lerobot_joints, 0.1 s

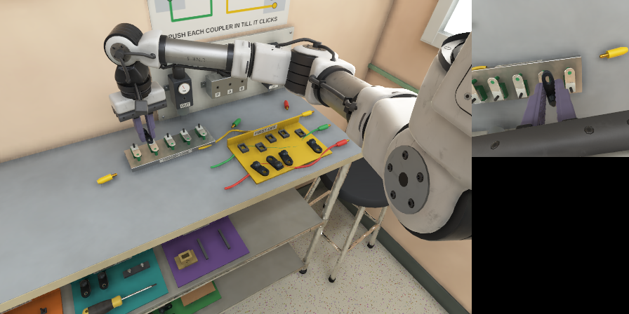R joints 14 76 -84 88 -104 96 55, 729 279 90, -1 0 -100, -29 96 0, 14. Torso joints 688. Base. Camera 134 255 561, 68 -24 -69, -30 -95 3
{"j1.pos": 14.1, "j2.pos": 76.4, "j3.pos": -83.7, "j4.pos": 87.9, "j5.pos": -103.7, "j6.pos": 95.9, "j7.pos": 55.4, "grip.pos": 13, "t1.pos": 687.8, "forward.pos": 0.0, "left.pos": 0.0, "turn_left.pos": 0.0}

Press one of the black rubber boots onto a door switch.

{"j1.pos": 9.2, "j2.pos": 75.7, "j3.pos": -84.0, "j4.pos": 82.5, "j5.pos": -105.4, "j6.pos": 93.9, "j7.pos": 60.6, "grip.pos": 0, "t1.pos": 687.9, "forward.pos": -0.1, "left.pos": -0.2, "turn_left.pos": 0.0}
